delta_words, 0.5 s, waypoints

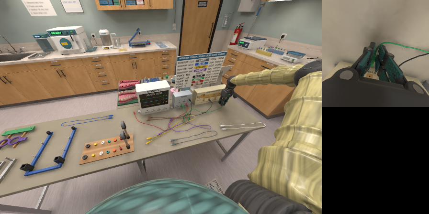R 565 661 774, 0 100 2, -97 0 -25, 11. Base. Head -16 42. Camera 1516, -1 67 74, 100 2 0

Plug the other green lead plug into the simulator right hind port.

R left 13 up 3 away 22 tipaway 0 close 11 B500500500 E501500
